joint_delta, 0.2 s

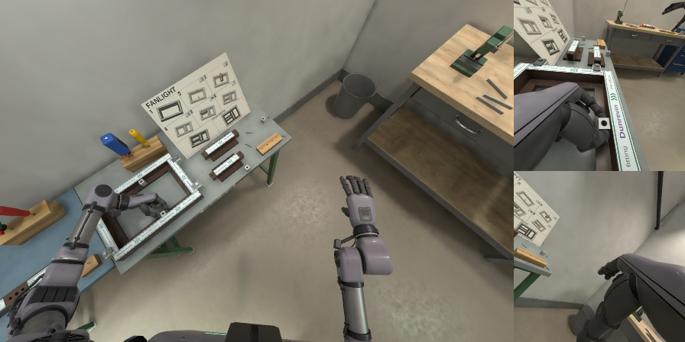R joints -32 8 129 0 -23 0, 402 -292 197, 61 -5 -79, 79 14 60, 96, tips 15 -12 123, 26 105 124, 5 106 125, -16 106 122, -40 102 103. L joints -7 45 79 93 -77 -35, 307 411 38, -44 -48 -76, -84 52 16, 7, tips 15 -31 124, 22 -61 125, 5 -45 63, -12 -43 56, -28 -40 51. Torso joints 608. Base. Camera 216 4 845, 36 3 -93, 8 -100 0

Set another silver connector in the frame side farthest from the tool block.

L502497497497499498493t502488496i499513496m500500500r500500500l500500500 B500500500
